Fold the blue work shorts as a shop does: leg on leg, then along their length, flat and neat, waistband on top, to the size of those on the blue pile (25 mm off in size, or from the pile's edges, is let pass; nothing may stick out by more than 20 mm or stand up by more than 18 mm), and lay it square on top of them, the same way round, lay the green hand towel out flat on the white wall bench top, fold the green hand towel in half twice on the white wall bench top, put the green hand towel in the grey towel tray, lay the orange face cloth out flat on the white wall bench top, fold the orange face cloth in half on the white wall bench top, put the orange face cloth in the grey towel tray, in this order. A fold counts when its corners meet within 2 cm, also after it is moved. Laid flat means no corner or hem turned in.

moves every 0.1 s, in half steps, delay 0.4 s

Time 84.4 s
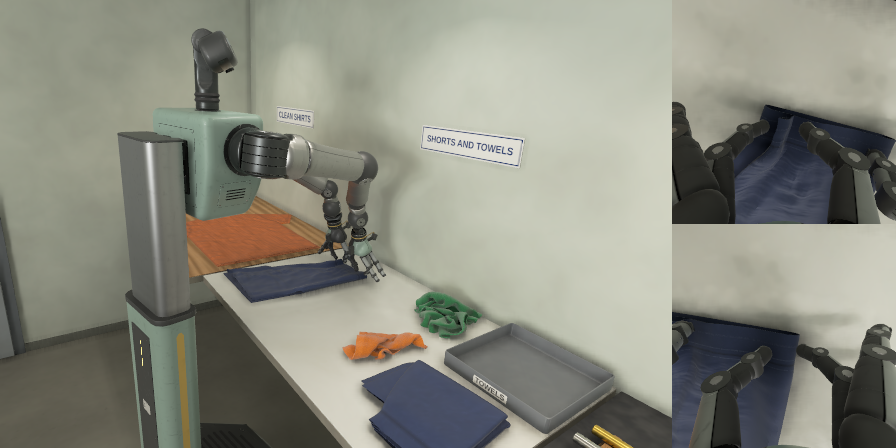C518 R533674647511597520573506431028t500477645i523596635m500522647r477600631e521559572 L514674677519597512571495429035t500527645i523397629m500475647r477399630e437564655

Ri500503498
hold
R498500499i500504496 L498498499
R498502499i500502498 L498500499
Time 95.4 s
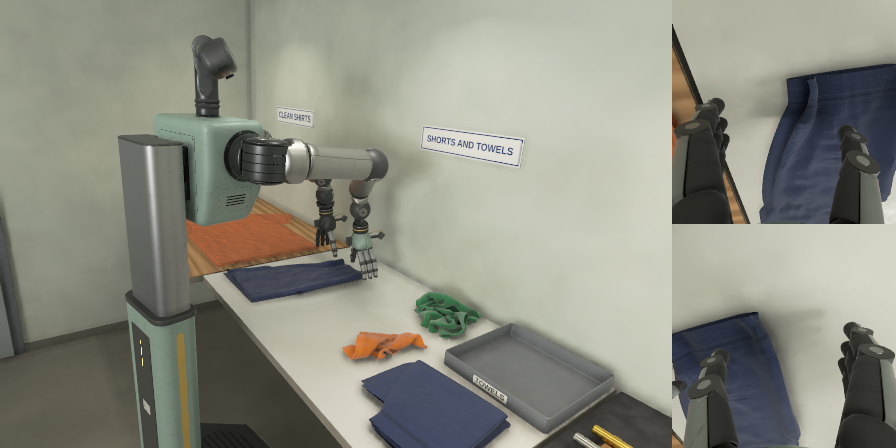C518 R532664635508599508538504408126t500425645i523574647m500574647r477574646e528555564 L501664682510599499537495407126t500575645i523426647m500426646r477426646e430554664

Re501518498 Le497518501
Re501522498 Le497520501
Re501520498 Le500518500
Re501520498 Le500518500
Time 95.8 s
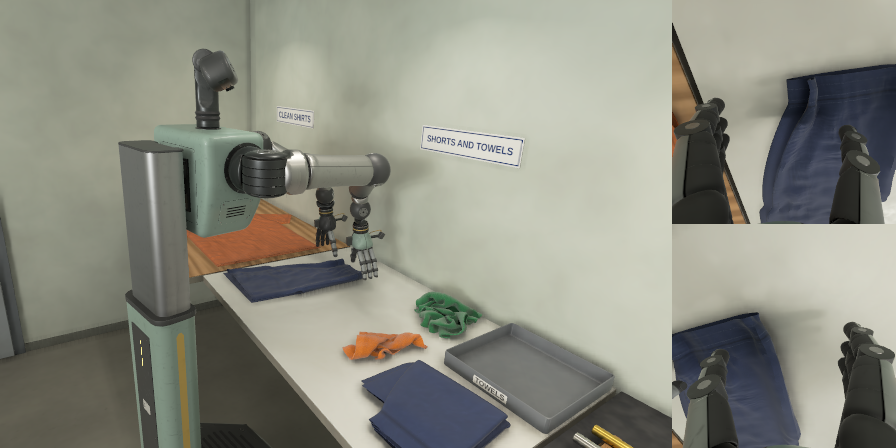C518 R532664635508599508538505408126t500425645i523574647m500574647r477574646e530558563 L501664682510599499537495407126t500575645i523426647m500426646r477426646e428556666

Re500520500 Le499518497
Re498520499 Le499520497
Re498518499 Le501520498
Re497516501 Le501518498
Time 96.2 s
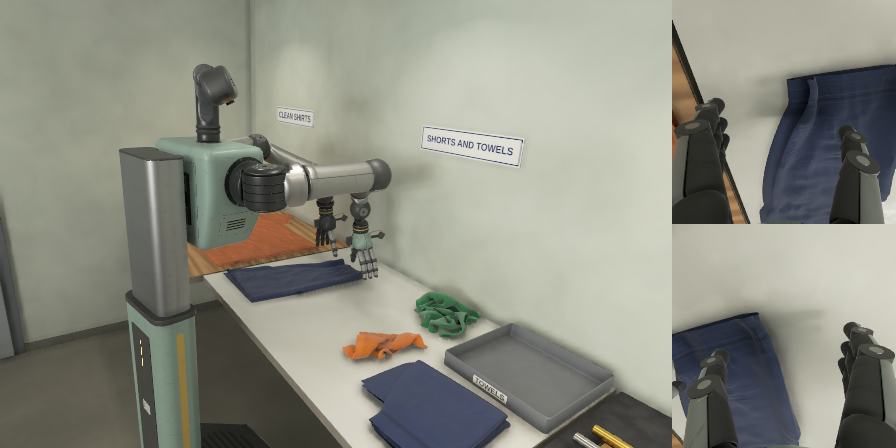C518 R533664635508599508538505408126t500425645i523574647m500574647r477574646e530561561 L501664682510599499537495407126t500575645i523426647m500426646r477426646e427559667

Re497514501 L499500497e503516497
Re497514501 Le503516497
R499500497e497512503 Le503514497
R499500497500502500500 L496500499
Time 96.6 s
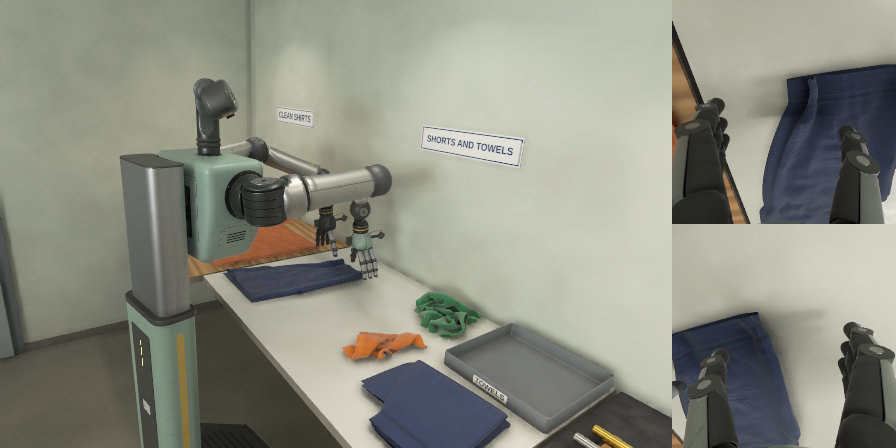C518 R532664634508599508538505408126t500425645i523574647m500574647r477574646e531565560 L501664682510599499537495407126t500575645i523426647m500426646r477426646e425562668

hold
hold
hold
Rt500502500i500498500m500498500r500498500 Lt500498500i500502500m500502500r500502500
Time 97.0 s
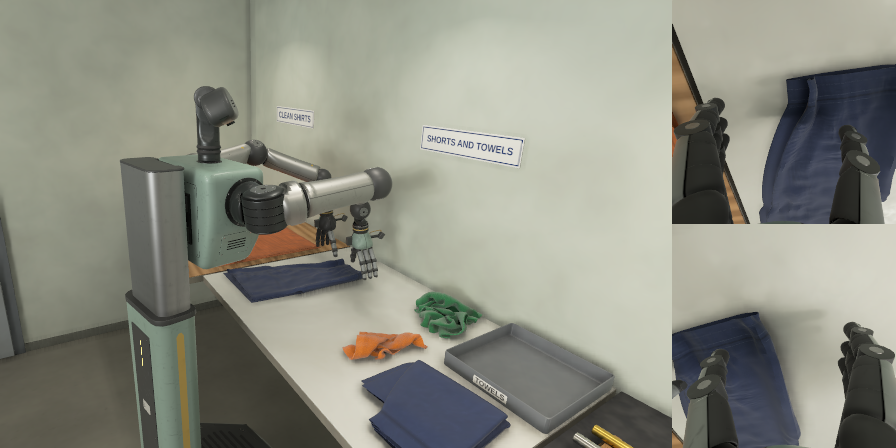C518 R532664634508599508538504407126t500425645i523574647m500574647r477574646e531567560 L501664682510599499537495407126t500575645i523426647m500426646r477426646e425565668

Rt500506500i500495500m500494500r500494500 Lt500495500i500505500m500506500r500506500
Rt500509500i500492500m500492500r500491500 Lt500492500i500508500m500509500r500509500
Rt500510500i500490500m500490500r500490500 Lt500490500i500510500m500510500r500510500
Rt500510500i500489500m500490500r500490500 Lt500490500i500510500m500510500r500510500
Rt500508500i500489500m500489500r500490500 Lt500492500i500510500m500510500r500510500
Rt500506500i500489500m500489500r500489500 Lt500493500i500510500m500511500r500511500
